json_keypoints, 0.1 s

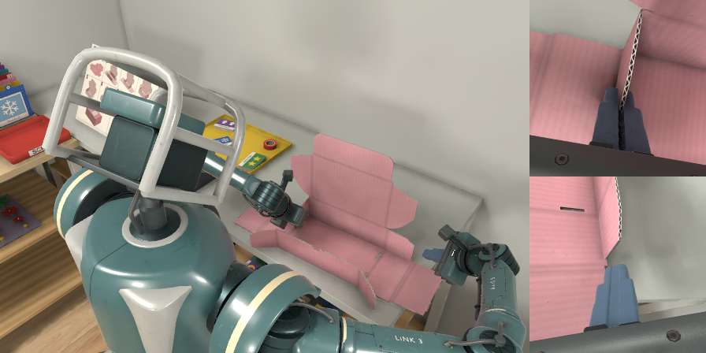R 583 -268 59, 32 71 -63, 85 8 52, 0. L 500 75 33, 60 4 -80, 8 -100 1, 2. Base. Camera -253 -480 882, 60 53 -60, 65 -76 -2
{"right": {"points": [545.2, -353.3, 134.3, 574.7, -268.5, 54.0, 591.7, -267.0, 64.4]}, "left": {"points": [429.0, 70.2, 129.8, 501.3, 63.6, 33.6, 499.6, 86.0, 33.4]}, "base": [0.0, 0.0, 0.000]}

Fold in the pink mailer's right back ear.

{"right": {"points": [570.2, -335.5, 115.0, 601.9, -247.5, 39.1, 618.4, -246.0, 50.3]}, "left": {"points": [430.2, 71.2, 118.3, 499.5, 64.1, 19.9, 497.9, 87.0, 19.8]}, "base": [0.1, 0.0, 0.000]}
